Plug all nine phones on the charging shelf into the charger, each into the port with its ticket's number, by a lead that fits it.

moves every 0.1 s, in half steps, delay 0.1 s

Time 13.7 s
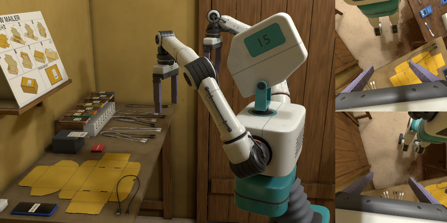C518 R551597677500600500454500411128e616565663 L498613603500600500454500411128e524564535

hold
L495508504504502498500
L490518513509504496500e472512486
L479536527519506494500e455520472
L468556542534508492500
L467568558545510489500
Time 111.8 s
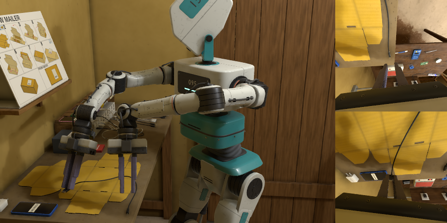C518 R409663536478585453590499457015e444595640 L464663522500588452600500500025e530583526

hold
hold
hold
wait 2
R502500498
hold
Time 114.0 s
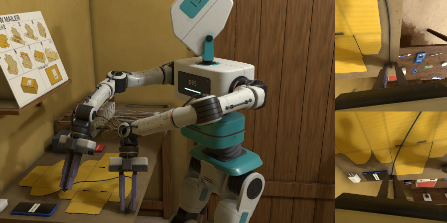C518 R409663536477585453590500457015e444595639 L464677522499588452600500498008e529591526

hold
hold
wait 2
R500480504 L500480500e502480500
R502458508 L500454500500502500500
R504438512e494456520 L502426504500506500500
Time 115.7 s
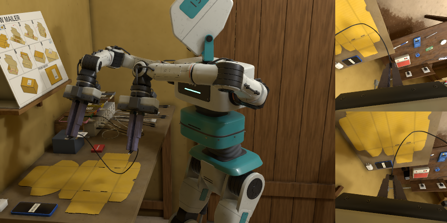C518 R415619555475585453589500454015e439569662 L470622532482587454593500464008e547562524

R523486570e489484570 L545466561500520500500
R519496556e493492556 L537486553500516498500
R511500540 L527498538502510498500
R506504520 L514502518
L504502504
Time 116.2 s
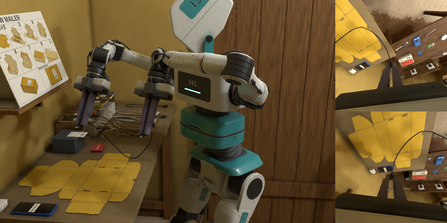C518 R420617569475585453589500453015e437566675 L479617544477587457588500453008e552558523

hold
hold
hold
B500500496
R500500500 B500500488
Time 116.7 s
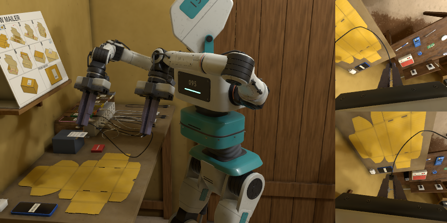C518 R420617569475585453588500453015e438566675 L479617544477588458588500452008e551558523

B500500479
R498500502 L498500502 B500500471
R498500502 B500500464
R500500502500502500500 B500500457
R500500502 B500500450
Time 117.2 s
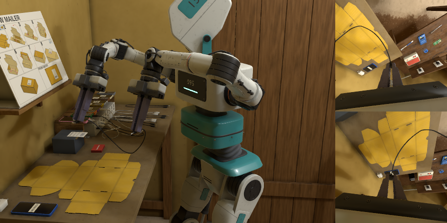C518 R412617586469585457582500442015e443566689 L467617554472588461582500442008e537558525

B500500443
L498500502 B500500438
R500500502 B500500433
R500500502 B500500429
B500500425
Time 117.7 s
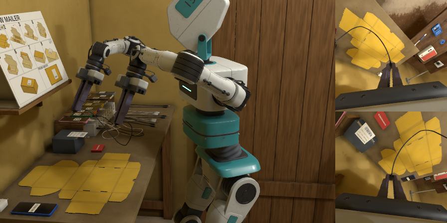C518 R403617623460585466565500424015e458566716 L449617578463588469565500424008e508558533

B500500422
B500500421
B500500420
R500500500 B500500420
B500500420
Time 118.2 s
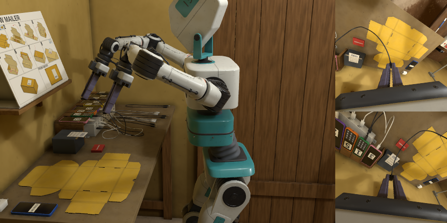C518 R404617670451585480539500408015e485566742 L434617613456588481539500408008e477558552

B500500422
B500500425
B500500428
B500500432
B500500437
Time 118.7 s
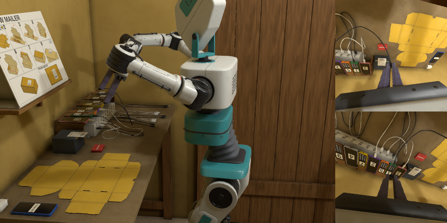C518 R421617715447585496508500400015e517566757 L432617652452588496508500400008e455558578

B500500443
B500500449
B500500456
R499500497 B500500463
L499500497 B500500471
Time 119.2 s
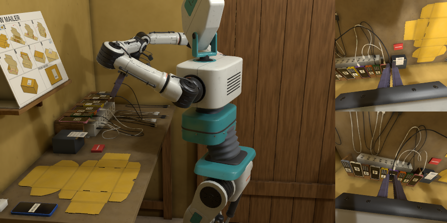C518 R435617736447585504492500400015e539566762 L435617672452588504492500400008e445558597

B500500479
B500500487
R498500499 L501500498
hold
hold
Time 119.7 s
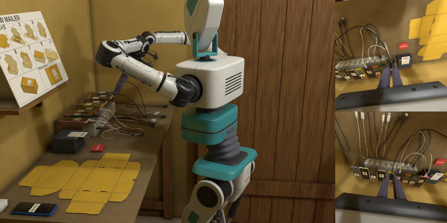C518 R438617741448585507487500401015e544566762 L437617676452588506488500401008e443559602

hold
hold
R495520502 L490496504
R487544501 L478494506
R479568504 L473492508
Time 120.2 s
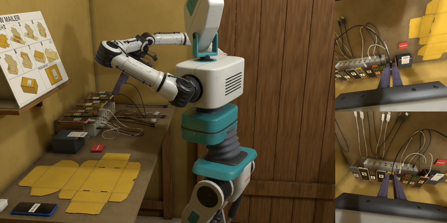C518 R437622741448585507487500401015e543568763 L434617677452588506488500401008e443559602

R474582505 L470490511
R473590504e477536499 L462488513
R474590505e475534497 L455486514
R475586503e475540497 L455484516
R475582503e474542494 L455484516
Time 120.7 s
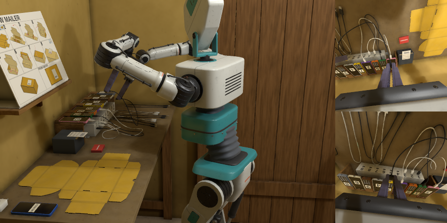C518 R430646742448585507487500401015e536579762 L424613681453588506488500401008e443560603

R477576504e475540492 L455484516
R477570504e476536490 L455486516
R477564504e478534489 L462488513
R477556504e477532487 L472490510
R480542503e479528487 L477492508
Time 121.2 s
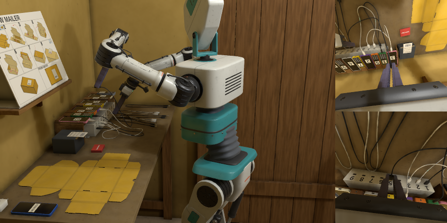C518 R423665743448585507488500401015e528589759 L413610685453588506488500401008e443560606

R482530501e484516487 L481494505
R489516500e489508491 L490496503
L497498501
hold
hold
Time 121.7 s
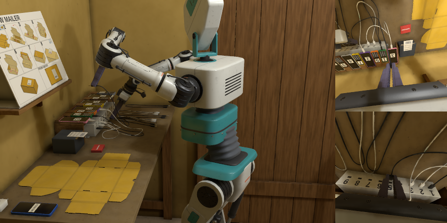C518 R421669743448585507487500401015e526591757 L410609686452588506488500401008e443560607

R490502498499500502500
R481500499
R483500500501502503500
R487500501
R487498501
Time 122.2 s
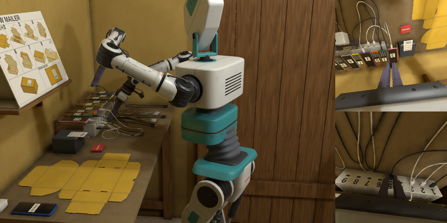C518 R417669744446584508487500401015e524593756 L410609686452588506488500401008e443560607

R487496501499500502500
R487496501500500504500
hold
hold
R484496502500498504500
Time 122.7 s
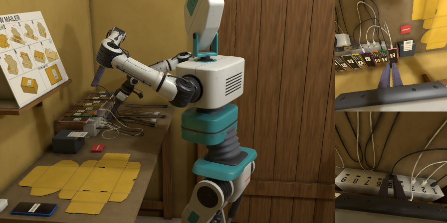C518 R417669744446584508486500401015e523593755 L410609686452588506488500401008e443560607

R477494504501498507500
R473492504501500509500
R468492504
R468492504501500509500
hold
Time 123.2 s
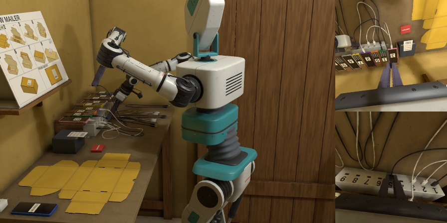C518 R415669744446584507487500401015e522594754 L411608686452588506488500401008e443560607

hold
R488496502500500504500
R498498499500500500510
R500500500
hold
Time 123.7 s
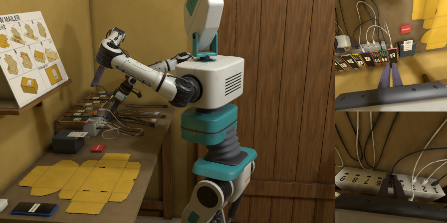C518 R415669744447585507487500401015e522594754 L410609686452588506488500401008e443560607

hold
R503498499 L501504503
R513482499 L507520516
R524460499 L514540529
R538440498e530452523 L521562545
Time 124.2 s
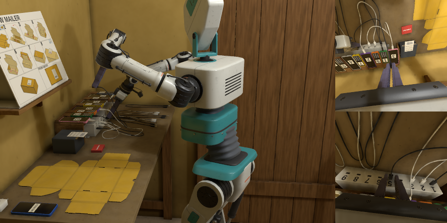C518 R418665743446584507487500401025e525591756 L412613689452588506488500401008e442562610

R547426495 L527576556
R557422504 L528582559e503528557
R561428514 L528584559e505530558
R565444532 L522582557e505536556
R563462547 L513578548e508536551
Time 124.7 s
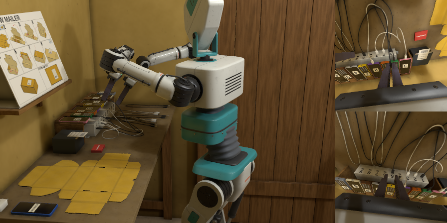C518 R434646746446584507487500401025e540578765 L419636705452588505488500401008e444571626

R550476546 L495570535e504538534
R535486531 L480560522
R516492515 L474546511
L477532504
L487518501
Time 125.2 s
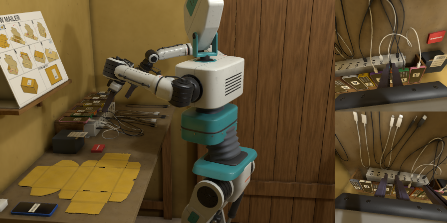C518 R442642754446584507487500401025e550578769 L415651710452588506488500401008e444580632

hold
hold
hold
hold
L492498503499502502500
L484498508
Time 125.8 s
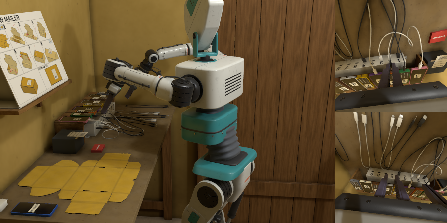C518 R442642754446584507487500401025e550578769 L414651711452588506487500401008e444580632

L483500506
L486500503
L486498503501500503500
L484498502
hold
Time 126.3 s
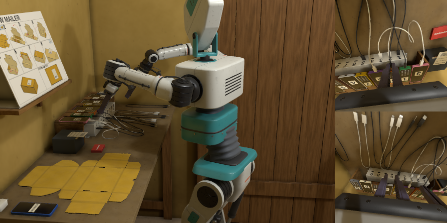C518 R442642754446584507487500401025e550578769 L410651712451587506487500401008e444581633

hold
hold
L483498500500498504500
L470498499501498507500
L467498497501500507500
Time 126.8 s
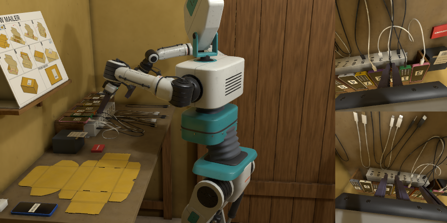C518 R442642754446584507487500401025e550578769 L409651712451587506487500401008e444582634

L462494498
L467496497501498507500
hold
hold
L484498498500498504500
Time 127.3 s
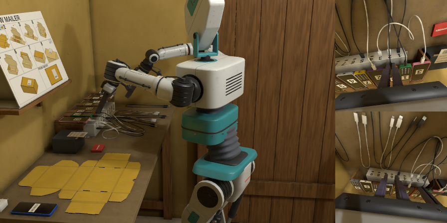C518 R442642753446584507487500401025e550578769 L407651712451587507486500401008e444582633

L496498499500498500510e502492501
L500500500
hold
hold
hold
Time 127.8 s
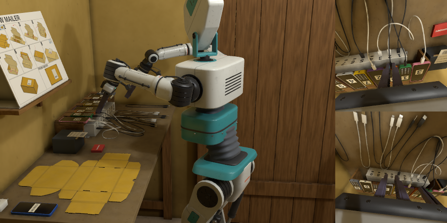C518 R442642754446584507487500401025e550578769 L407651712452587506487500401018e444581634

hold
R501500498500498500492 L503496499
R505502493500486500500 L512480498
R510504485500470500500 L523462496500502500500
R517504474501454498500 L528458490500514496500
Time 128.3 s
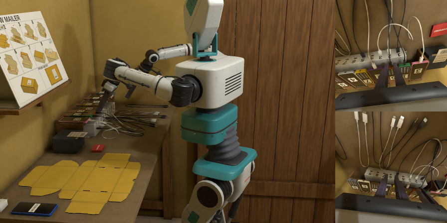C518 R443643752446584501498500400017e552579770 L410647712451587507486500401018e444579633

R522506466501440498500 L526468483499526493510
R526508461501432498500 L519482480497532492500
R528508462501430498500 L513496479497534490500
R529508464501430498500e491522501 L510502480497534490500e485498453
R529508464501428498500e484518496 L508504480497532492500
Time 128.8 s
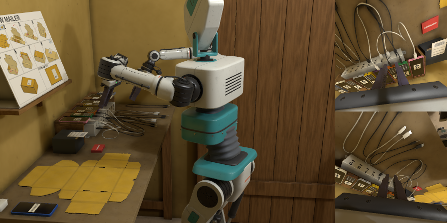C518 R450645742457585470557500418017e553587772 L415642706461590518458500409028e439576619

R532508463501428498500e475518492 L509502484496524494500
R531508465500430500500e468516489 L506502490498516495500
R532508468502430501500 L503500497499508497500
R534508469503430499500 L501500498
R534508470503430499500
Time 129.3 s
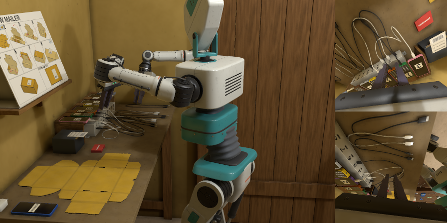C518 R459647732486586451596500472017e544591769 L416643704467592522446500416028e438577614

R533508472502430501500
R535508473502430501500e455502473
R536508476502430501500e454492471
R534508475502430501500
R533508477502430501500
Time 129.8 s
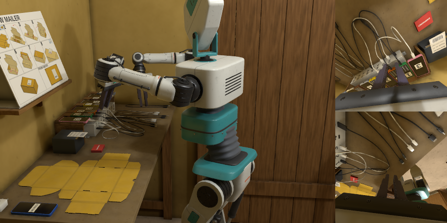C518 R469649725519587454592500538017e531592761 L416643704467592521446500416028e438576614

R532508479502430501500
R532508480502432501500
R529508482502434501500e471488471
R526506483501438503500e474472474
R519504486501452503500e485482483
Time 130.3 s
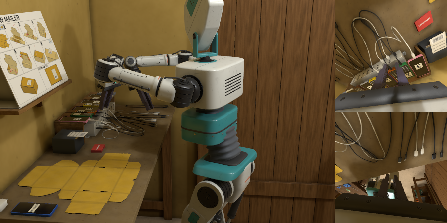C518 R477651719542588476551500586017e522590753 L416643704467592521446500416028e438577614

R512502492500468500500e488492487
R508504497500484500500
hold
hold
hold
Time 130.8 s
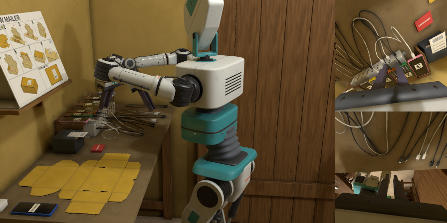C518 R479651718544588483537500593017e521589752 L416643704467592521446500416028e438576614

B500500497
B500500488
B500500476
R501500503 L501500503 B500500464
L501500503500502500500 B500500452
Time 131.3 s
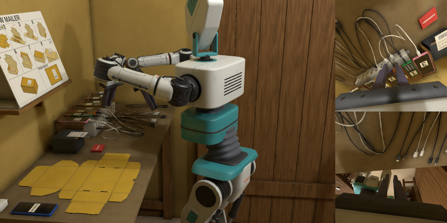C518 R484651723543588479543500590017e528589754 L421643713469592524440500420028e436576623

L501500503 B500500443
B500500436
L501500502 B500500430
R502500500 B500500427
L502500500 B500500426
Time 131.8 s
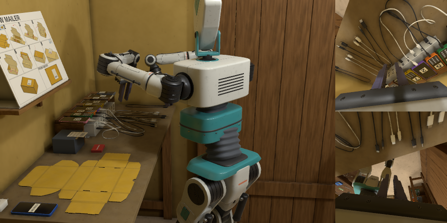C518 R507651738536588469565500576017e558589757 L443643745476592531422500438028e436577653

B500500427
B500500431
B500500437
L498500500500500500500 B500500445
L498500498 B500500455
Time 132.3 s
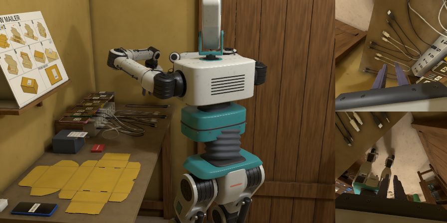C518 R534651747527588461582500557017e587589752 L474643770484592536408500460028e443576683

R498500500 B500500466
B500500477
R498500499 B500500489
L498500499 B507500498
B522500501
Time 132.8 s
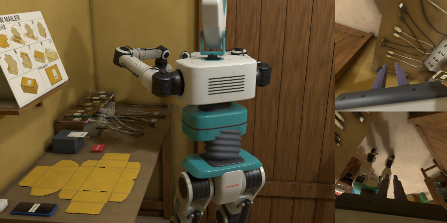C518 R541651749524588459586500551017e595589750 L483642776487592537406500467028e446577692

B537500501
R498504507 B546500500
B546500500
B537500500
B522500500
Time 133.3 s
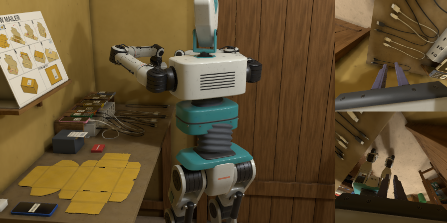C518 R533652771524588459586500551017e587589771 L475643797487592537406500467028e438577713

B506500503
B498500512
B498500526
L496500499 B499500541
R497502503 L494502501500498500500 B500500553
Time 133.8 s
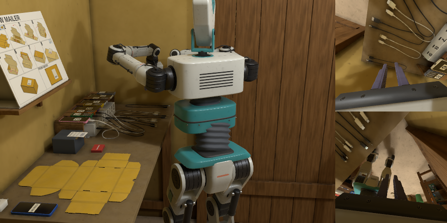C518 R525652770527588461582500557017e578589776 L465643792484592536408500460028e434577705

R498498498 B501500562
L500498498 B501500568
R498500500 B500500570
B500500569
B500500565
